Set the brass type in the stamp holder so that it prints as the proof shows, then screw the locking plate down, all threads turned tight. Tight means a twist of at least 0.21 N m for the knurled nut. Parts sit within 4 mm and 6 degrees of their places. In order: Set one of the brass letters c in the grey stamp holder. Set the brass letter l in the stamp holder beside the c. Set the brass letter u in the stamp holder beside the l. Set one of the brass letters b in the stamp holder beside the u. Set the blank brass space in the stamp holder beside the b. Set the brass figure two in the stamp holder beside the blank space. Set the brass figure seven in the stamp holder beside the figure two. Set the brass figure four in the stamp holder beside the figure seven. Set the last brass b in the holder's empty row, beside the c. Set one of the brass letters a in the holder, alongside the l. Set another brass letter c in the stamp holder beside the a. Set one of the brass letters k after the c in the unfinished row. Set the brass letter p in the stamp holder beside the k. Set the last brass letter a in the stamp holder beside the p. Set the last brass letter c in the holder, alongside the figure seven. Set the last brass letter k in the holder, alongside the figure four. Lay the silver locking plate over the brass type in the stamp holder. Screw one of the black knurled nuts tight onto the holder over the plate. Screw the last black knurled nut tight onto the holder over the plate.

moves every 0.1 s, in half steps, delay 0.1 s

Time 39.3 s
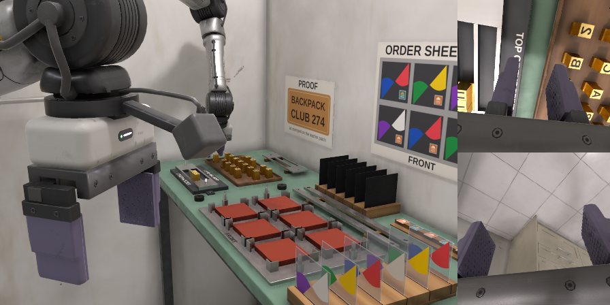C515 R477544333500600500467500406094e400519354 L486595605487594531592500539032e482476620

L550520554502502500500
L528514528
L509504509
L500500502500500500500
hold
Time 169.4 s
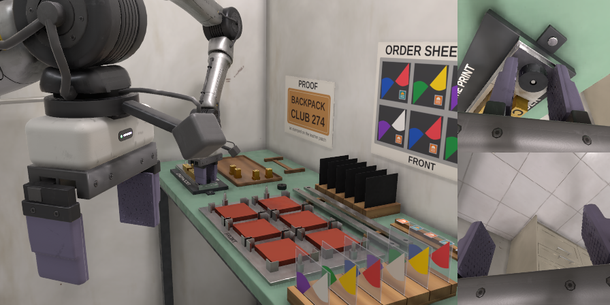C515 R477544333500600500467500406094e400519354 L481606564500600500436500423034e494492608

L500500500500386500500
L500500500500386500500
L500500500500386500500
L500500500500386500500
L500500500500386500500
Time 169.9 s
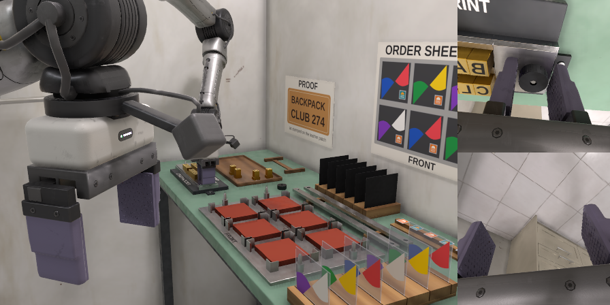C515 R477544333500600500467500406094e400519354 L481606564500600500545500410034e488493611

L500500500500386500500
L500500500500386500500e486504505
L500500500500386500500
L500500500500386500500
L498500500500386500500
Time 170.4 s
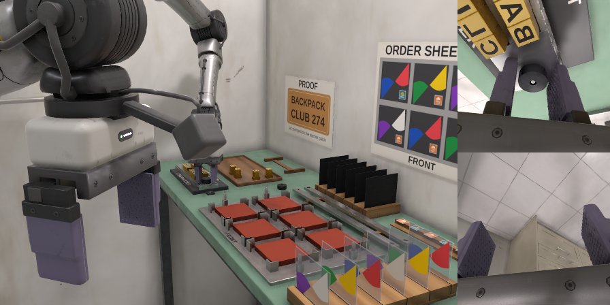C515 R477544333500600500467500406094e400519354 L481606564500600500599500483034e483494613

L500500500500386500500
L500500500500386500500
L500500500500386500500
L500500500500386500500
L500500500500386500500e482506503
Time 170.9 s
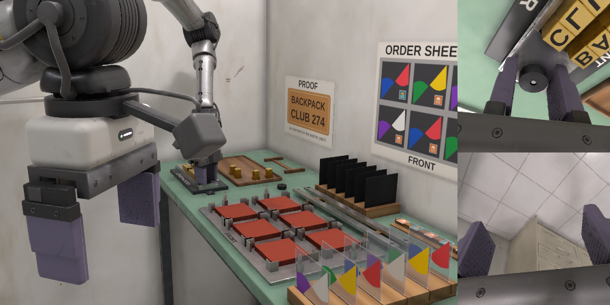C515 R477544333500600500467500406094e400519354 L481606564500600500555500583034e477496615

L500500500500386500500
L500500500500386500500
L498500500500394500500
L500500500500434500500
L500500500500474500500
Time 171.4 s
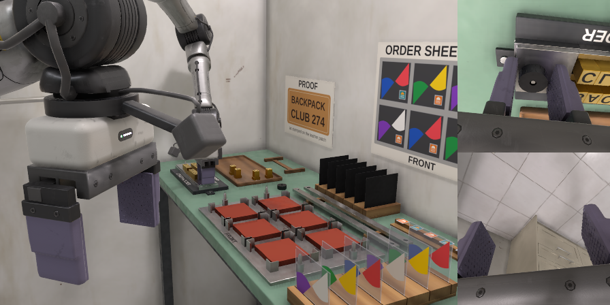C515 R477544333500600500467500406094e400519354 L481606564500600500461500592034e470497616

L502500500
L500500500500500500466
hold
hold
hold
hold
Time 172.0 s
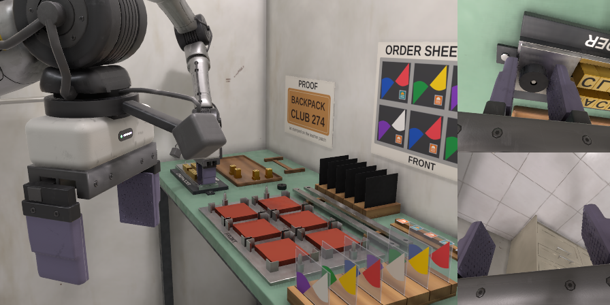C515 R477544333500600500467500406094e400519354 L481606564500600500457500590030e469497616

hold
hold
hold
L500500500500546500500
L500500500500590500500
L500500500500608500500
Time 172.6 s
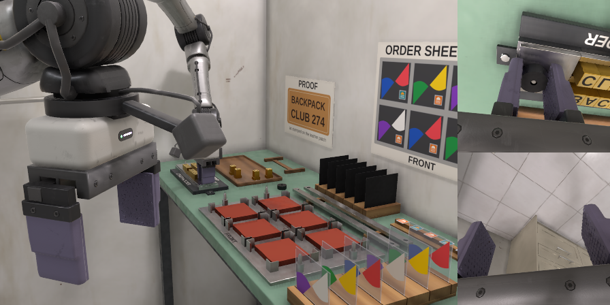C515 R477544333500600500467500406094e400519354 L481606564500600500468500595025e470497616

L500500500500608500500
L500500500500608500500
L500500500500610500500
L500500500500610500500e528492494
L500500500500610500500
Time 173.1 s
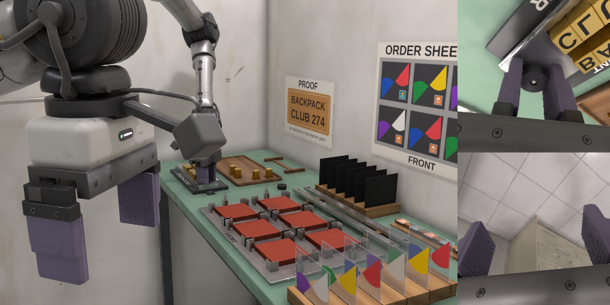C515 R477544333500600500467500406094e400519354 L481606564500600500562500579025e476496615

L500500500500608500500
L500500500500608500500
L500500500500610500500
L500500500500610500500
L500500500500608500500
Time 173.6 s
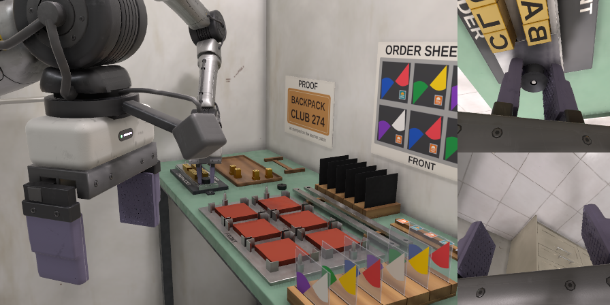C515 R477544333500600500467500406094e400519354 L481606564500600500600500490025e482494613

L500500500500608500500
L500500500500610500500
L500500500500610500500
L500500500500610500500
L500500500500608500500e527496488
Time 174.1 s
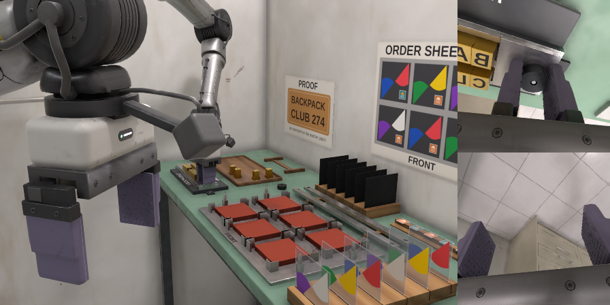C515 R477544333500600500467500406094e400519354 L481606564500600500554500416025e487493611

L500500500500608500500
L500500500500610500500
L500500500500610500500
L500500500500608500500
L500500500500610500500
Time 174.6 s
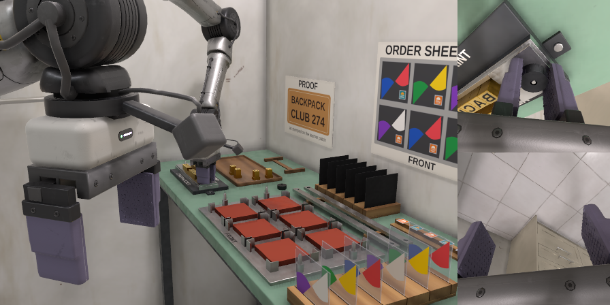C515 R477544333500600500467500406094e400519354 L481606564500600500459500409025e493492609

L500500500500606500500
L500500500500568500500
L500500500500528500500
hold
hold
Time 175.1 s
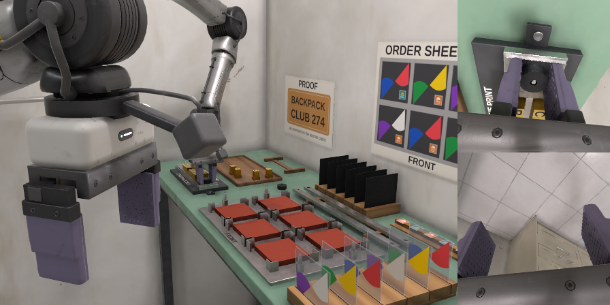C515 R477544333500600500467500406094e400519354 L481606564500600500406500465027e498492606

L500500500500540500500
L500500500500574500500
L500500498500558500500
hold
hold
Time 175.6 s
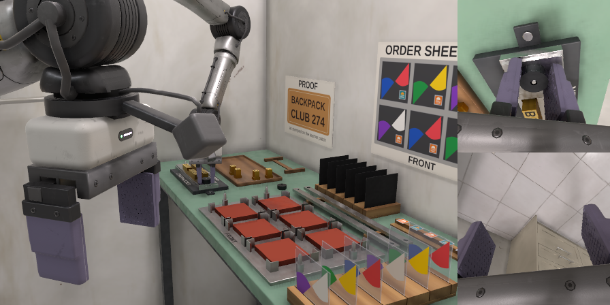C515 R477544333500600500467500406094e400519354 L481606564500600500400500496027e500491605

hold
L500502500500502500510
hold
hold
hold
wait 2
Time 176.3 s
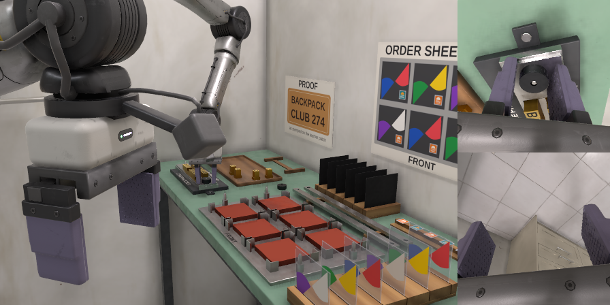C515 R477544333500600500467500406094e400519354 L481606564500600500400500501037e500492604

hold
hold
L500474500
L500446500
L500424502
L498412502
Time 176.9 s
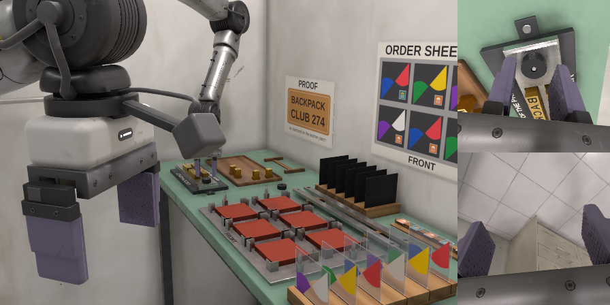C515 R477544333500600500467500406094e400519354 L481601564500600500400500501037e500487607

L500402500
L500402500
L500420500
L500444500
L500472500
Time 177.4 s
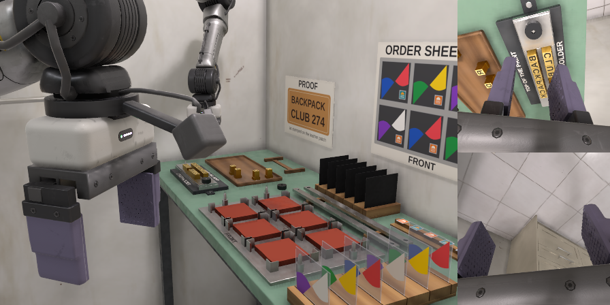C515 R477544333500600500467500406094e400519354 L481576564500600500400500501037e489470618

hold
hold
hold
L506498500500500500509
L512496501e510494499
L514496499e512494495
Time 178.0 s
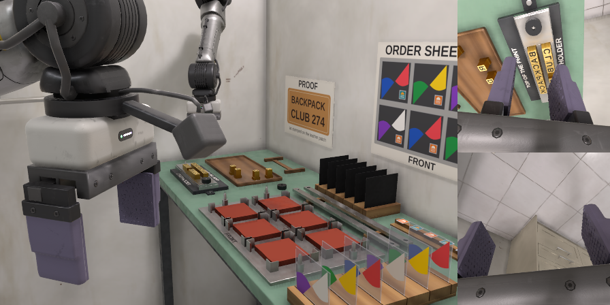C515 R477544333500600500467500406094e400519354 L481574564500600500400500501037e486467619

L512496499e510494497
hold
hold
hold
hold
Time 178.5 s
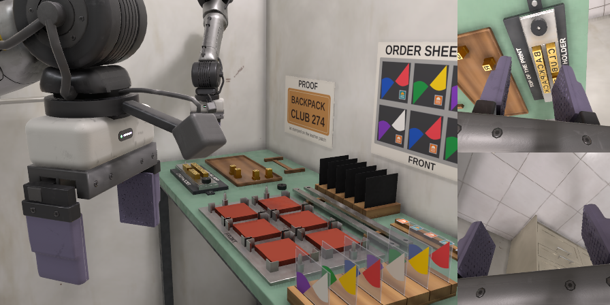C515 R477544333500600500467500406094e400519354 L483573564500600500400500501046e488466619

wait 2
L512506499500456500500
L524512500500412500500e498508498
L536518503500392500500e496512500
L542522505502392500500e500516498
L554526502500392500500e515520489
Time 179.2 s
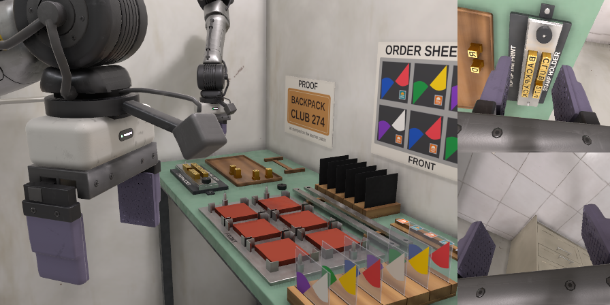C515 R477544333500600500467500406094e400519354 L487575565500600500412500452046e488468619

L562530502500392498500e523518486
L566532503500392498500
L562532502500392500500
L562534502500392500500
L564534503500394500500
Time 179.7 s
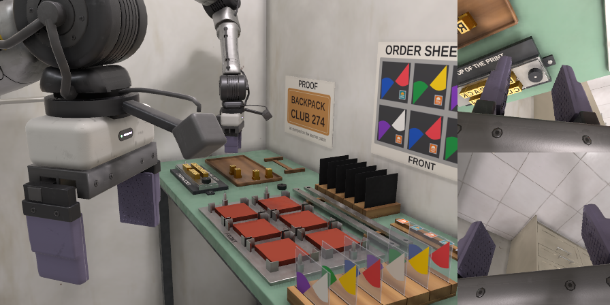C515 R477544333500600500467500406094e400518354 L503583565500600500492500400046e493473615

L564534505500392500500
L564534503500392500500
L562534504500394500500e526528476
L562536502500392498500
L562536502502392498500
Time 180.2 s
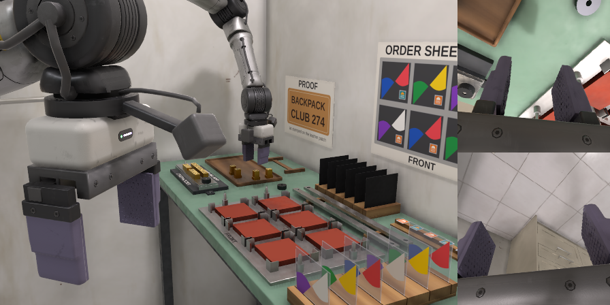C515 R477544333500600500467500406094e400519354 L518592566499600500572501431046e499480610

L556538504502392500500
L554536502500394500500
L548532503500400500500
L536526503500436500500
L526520502
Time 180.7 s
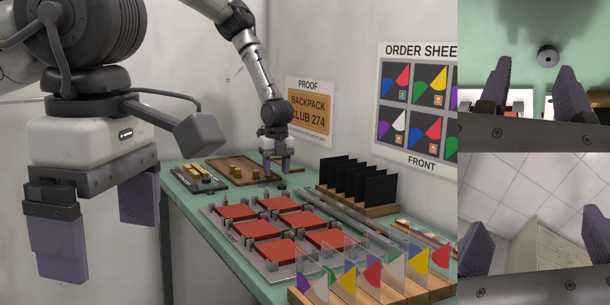C515 R477544333500600500467500406094e400519353 L534602567499600500595501530046e503490603

L516512501
L506504500500500498500
hold
hold
L500518500
